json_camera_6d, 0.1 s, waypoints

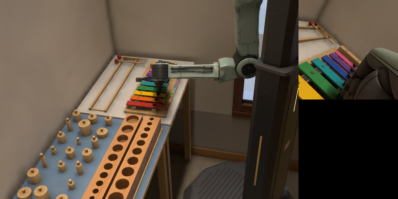R 54 -68 1763, 9 61 79, 6 -79 61, 0, tips 27 52 97, 23 56 148, 7 53 90, -13 48 80. Base. Camera 1814, -8 -80 -60
{"arm": {"position": [0.054, -0.068, 1.763], "rotation": [-0.994, 0.009, 0.106, 0.057, -0.793, 0.606], "gripper": 0.000, "thumb": [0.027, 0.052, 0.097], "index": [0.023, 0.056, 0.148], "middle": [0.007, 0.053, 0.090], "ring": [-0.013, 0.048, 0.080]}, "base": [0.000, 0.000, 0.000]}

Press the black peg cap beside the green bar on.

{"arm": {"position": [0.060, -0.050, 1.774], "rotation": [-0.994, 0.019, 0.108, 0.054, -0.778, 0.626], "gripper": 0.000, "thumb": [0.027, 0.053, 0.097], "index": [0.022, 0.059, 0.149], "middle": [0.007, 0.052, 0.090], "ring": [-0.013, 0.048, 0.080]}, "base": [0.001, 0.000, 0.000]}
